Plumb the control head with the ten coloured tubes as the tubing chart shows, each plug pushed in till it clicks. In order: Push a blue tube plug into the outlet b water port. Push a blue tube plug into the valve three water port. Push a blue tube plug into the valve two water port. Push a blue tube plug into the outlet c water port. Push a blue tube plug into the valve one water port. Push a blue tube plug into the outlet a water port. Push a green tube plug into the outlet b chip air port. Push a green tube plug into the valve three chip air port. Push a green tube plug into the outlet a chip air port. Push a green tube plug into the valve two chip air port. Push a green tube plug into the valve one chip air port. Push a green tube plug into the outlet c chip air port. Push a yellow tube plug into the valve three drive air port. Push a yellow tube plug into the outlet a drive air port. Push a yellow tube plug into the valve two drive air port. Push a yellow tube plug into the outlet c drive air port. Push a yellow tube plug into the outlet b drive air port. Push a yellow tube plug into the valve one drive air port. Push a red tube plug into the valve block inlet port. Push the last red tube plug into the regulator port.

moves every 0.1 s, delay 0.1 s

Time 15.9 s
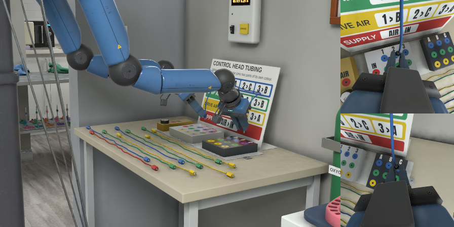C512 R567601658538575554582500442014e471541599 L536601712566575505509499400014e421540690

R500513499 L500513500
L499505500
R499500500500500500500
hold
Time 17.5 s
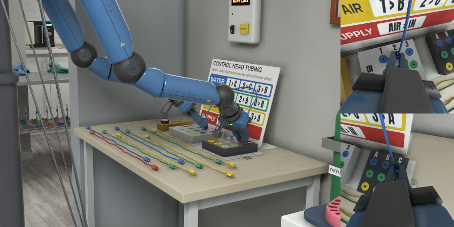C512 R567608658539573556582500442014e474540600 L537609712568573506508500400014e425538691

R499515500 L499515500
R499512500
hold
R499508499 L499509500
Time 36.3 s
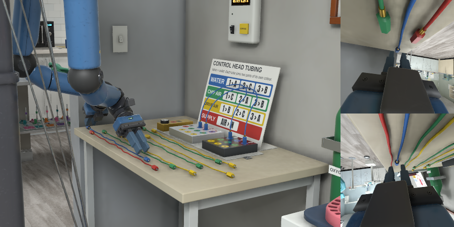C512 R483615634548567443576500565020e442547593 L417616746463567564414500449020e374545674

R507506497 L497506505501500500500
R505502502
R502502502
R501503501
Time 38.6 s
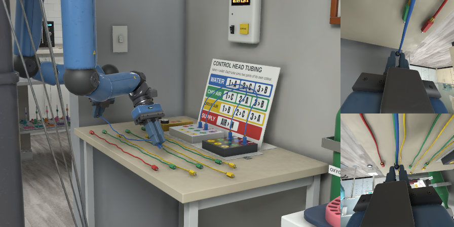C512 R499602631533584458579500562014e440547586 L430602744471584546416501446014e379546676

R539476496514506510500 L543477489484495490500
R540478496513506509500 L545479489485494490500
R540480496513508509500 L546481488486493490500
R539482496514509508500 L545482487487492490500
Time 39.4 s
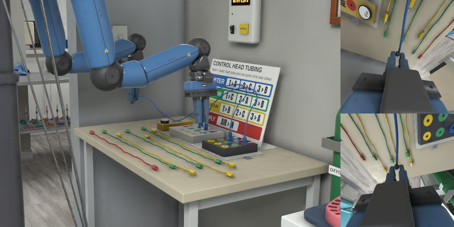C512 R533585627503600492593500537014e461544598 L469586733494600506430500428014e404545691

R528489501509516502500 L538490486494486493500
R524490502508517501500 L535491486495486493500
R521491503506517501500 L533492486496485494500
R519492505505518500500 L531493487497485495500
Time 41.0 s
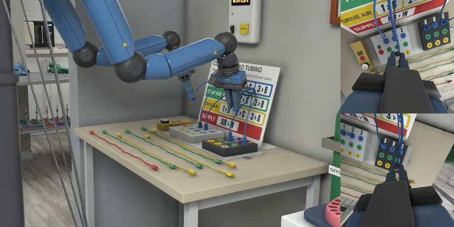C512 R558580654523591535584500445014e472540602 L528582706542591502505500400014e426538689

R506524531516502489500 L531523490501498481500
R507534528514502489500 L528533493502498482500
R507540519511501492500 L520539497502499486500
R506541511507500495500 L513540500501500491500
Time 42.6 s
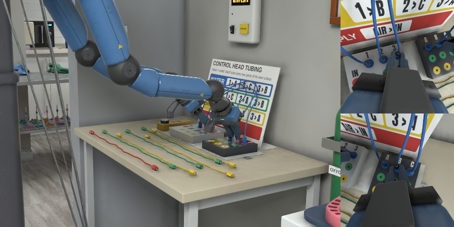C512 R562607667543575550582491443014e469542602 L542608703567574505508499400014e429537688

R500507500 L499508500
R500509499 L500510500
R500511500 L499512500
R500514500 L499514500
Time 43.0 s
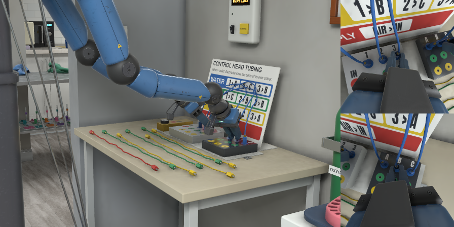C512 R562608667544574551582491443014e469541602 L542609703568573506508500400014e430536688

R500515500 L499516500
R500515499 L499516500
R500512499
R500511499 L499512500
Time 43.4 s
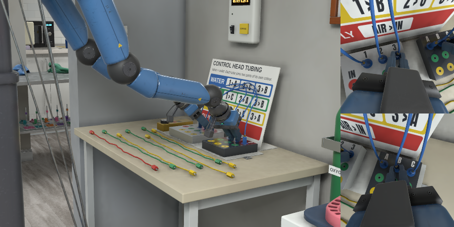C512 R562610668545573552581491443014e470541603 L542610703569572506508500400014e431536688

R500508499 L499508500
R500504499 L499505500
R500501499 L499501500
R500498499 L499499500
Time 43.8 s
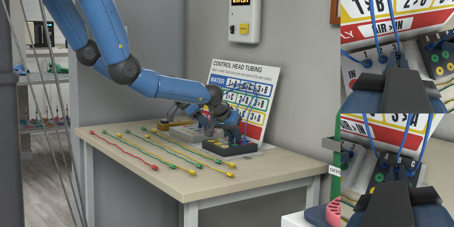C512 R562610668543574551582492443014e469541602 L542610703567574505508500400014e430537688

L500498500
hold
R500498499
hold
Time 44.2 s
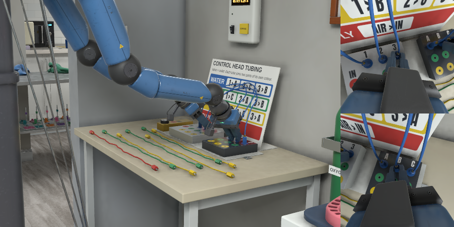C512 R562610667543575550582492443014e469541603 L542610703566575505508499400014e430536688

hold
R500500499 L499500500
R500501499500500499512 L499502500500500500512
L499502500500500500500
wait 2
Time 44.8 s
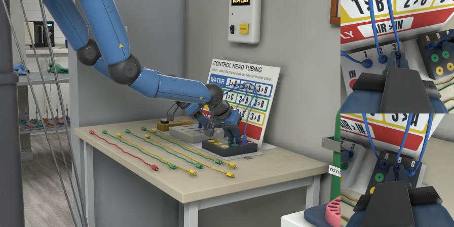C512 R562610667543575551582491443014e469541603 L542610703567574505508499400014e430536688

hold
hold
hold
hold
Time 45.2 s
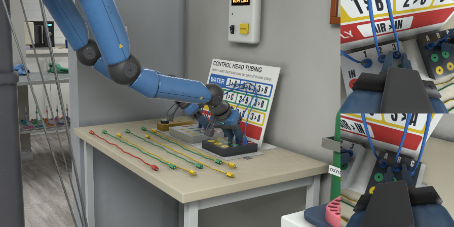C512 R562610667543575550582491443026e469541603 L542610703567574505508499400025e430536688

R493498493 L491499500
R487495486499500500494 L481495499501501501495
R487492486495498500500 L477491500503503505500
R490492489491495500500 L477490502506506509500
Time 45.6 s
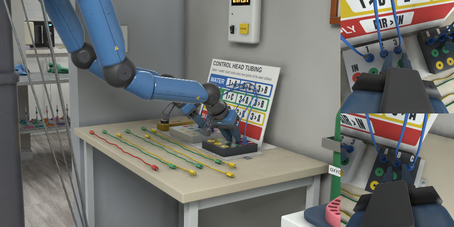C512 R558608663543576548583489445026e464543599 L536608703564577505506502400022e422540687

R492494490488493501500 L478492505508508511500
R493496491485492501500 L480496507508509513500
R494496491484491501500 L481497509508510514500
R494496491484491501500 L481497510508510514500
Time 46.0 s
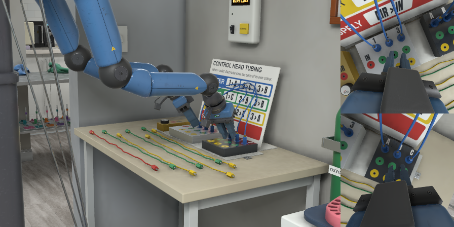C512 R555606658537586536589480458019e463543600 L526606706550586507491513401020e419541687

R493496490484491501500 L480497510509509514500
R492497489484491501500 L480496510509509514500
R492497489484491500500 L480497510509510514500
R492498490484492500500 L481498511508510514500
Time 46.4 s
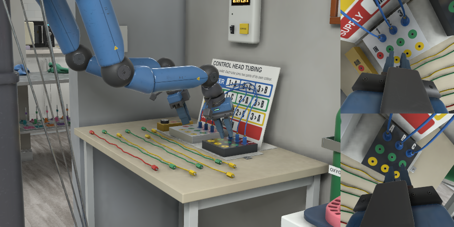C512 R552604654532593519593472477019e464543602 L517604710532594513473523406020e420541688

R492499490484492501500 L481499511508509514500
R493499490484491501500 L482500511509509514500
R493499489484491501500 L481500511509509514500
R492499489484491501500 L480500512508509513500
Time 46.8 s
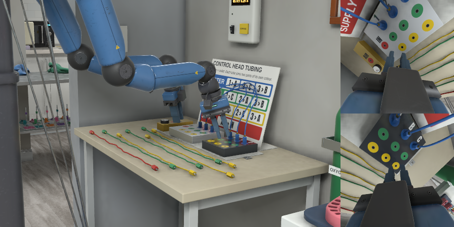C512 R548604649530595500595470497019e465542604 L509604715514596522455526415020e422540688

R492499489484492500500 L481500512508509513500
R492500490484492500500 L481501512509509514500
R493501489484491501500 L482501512509509514500
R493502489484491501500 L481501512508509514500
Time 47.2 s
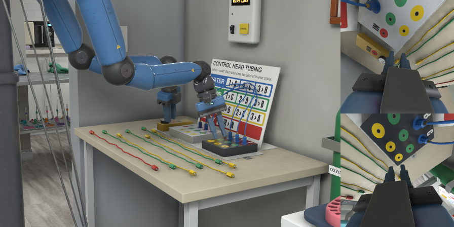C512 R545604644531593481595472517019e464542606 L500605721499594534438525426020e423540688

R493503489484492501500 L482501512508509513500
R492503489484492500500 L482502512509510513500
R493503490484491500500 L481503512509510514500
R493503490484491501500 L481504512509509514500
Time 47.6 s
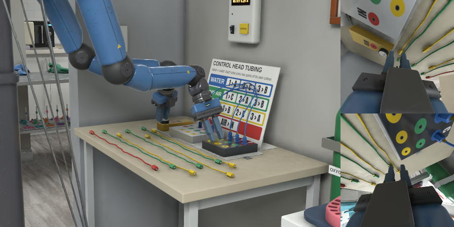C512 R542605639534586463591479535019e464542608 L492606726486587547423520439020e423540687

R493504490484491501500 L482504512508509513500
R494506490484491500500 L482505512508509513500
R494507491484492500500 L482506513509509514500
R494508492485492501500 L483507512509509514500
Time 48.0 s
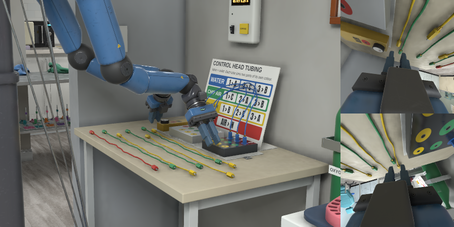C512 R539608635540575447586491551019e463541610 L484608732476576560412509453020e423540686

R495508493487493501500 L485507511507508512500
R496507493490494500500 L487507509506507509500
R498504496494497500500 L492504505504504505500
R499502499498499500500 L497501502
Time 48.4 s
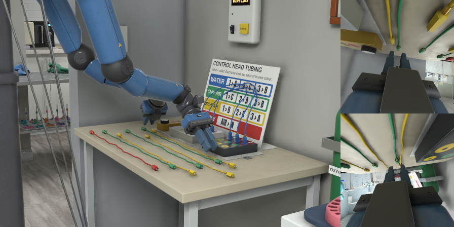C512 R538611632544567440581500559019e463541612 L479611735472567569407500462020e422540686

L499500500
hold
hold
R499500499
hold
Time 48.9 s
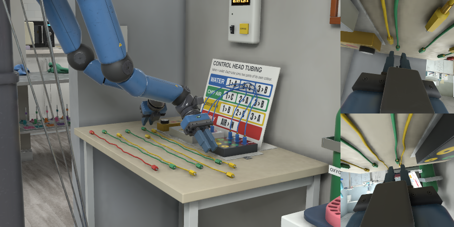C512 R538611633544567440581500559019e463541612 L479611735472567569407500462020e422540686

hold
R506506492500496500500 L496508510
R511512484500493500500 L492516519500501500500
R511514484500494500500 L492516519
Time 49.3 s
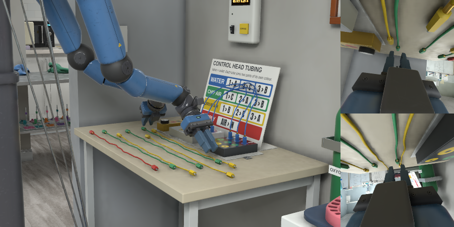C512 R539613630546567442578500562019e462542610 L477614738472567569407500462020e422540687

R508511489 L495512513
R502507492500499500500 L498506507500500500500
R498502495
R497502498
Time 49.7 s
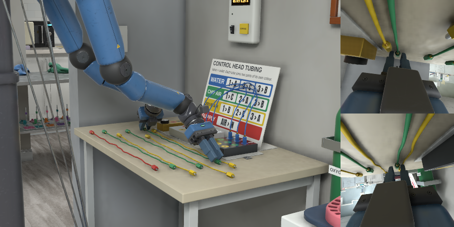C512 R542617625548567444576500565020e462542608 L475618743472567569407500463020e424539689

R498503499
R500502500 L499500500
hold
L500500500
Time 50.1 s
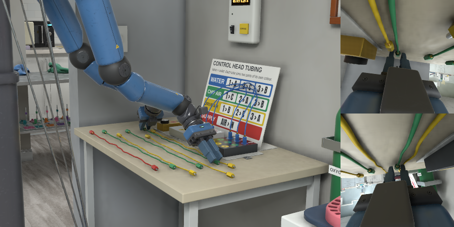C512 R541618625549567444576500565019e462542608 L475618743472567569407500463020e423539689

R500501500500499501481 L500500500500500500480
hold
R500501500500500500500
hold
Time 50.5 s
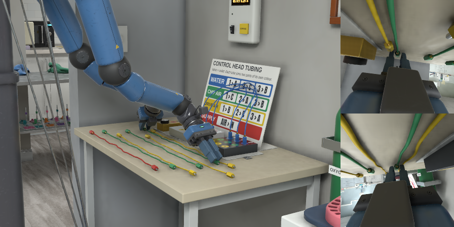C512 R541617625549567444575500566014e462542608 L475618743473567569407500463015e423539689

R499502499
hold
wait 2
R500488498504500504500 L502486499495500498500
R502474498508501508500 L504472497490499496500
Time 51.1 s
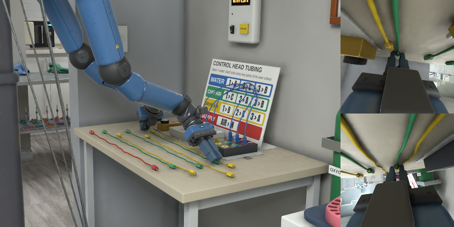C512 R541617625549567444575500566014e460543606 L475617743473568568407500463014e421540689

R504467498511502509500 L504467495486498495500
R504467498513503510500 L505468494484497494500
R505471498513504511500 L508471493484496493500
R507474498513505511500 L509474493484495493500
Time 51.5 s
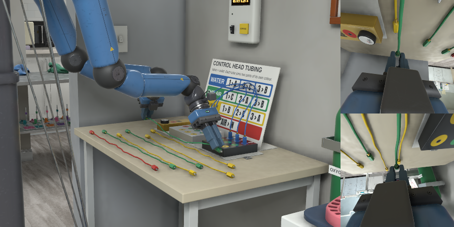C512 R543603624536583457578499563014e459544601 L478603741478583551408500460014e415542690

R507477498514506511500 L510477493484494493500
R507480498514507511500 L509480493484494492500
R506481498514508510500 L509481492485492492500
R505481499514510508500 L509482491486491492500
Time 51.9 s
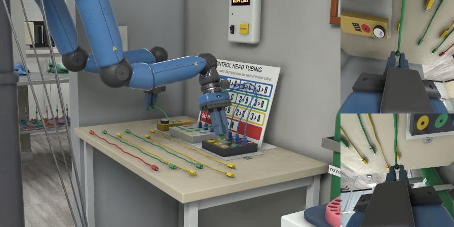C512 R546593624518595473583500555014e466543601 L482593738485595528412500452014e417541693

R505483500513511507500 L510484490487490492500
R505485500512512507500 L509486490488489492500
R505487501511514506500 L510487490490487493500
R504489502510515504500 L510488491492485493500
